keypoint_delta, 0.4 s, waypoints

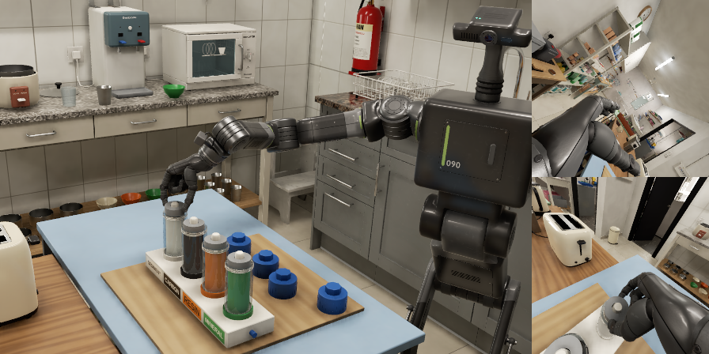R -201 593 1377, -17 93 -32, -89 -1 46, 27, tips 15 17 124, 15 74 125, 7 45 63, -10 42 56, -22 42 51. L 497 373 958, -96 -16 22, 21 5 98, 96, tips 15 12 123, 21 -106 124, 4 -106 125, -13 -107 122, -28 -104 102. Base. Camera 1610, 1 35 94, 100 -4 0

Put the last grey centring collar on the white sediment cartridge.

R500505499488501507515501494t502525494i503474493m500500500r500500500l500500500 L499500500 B500500500
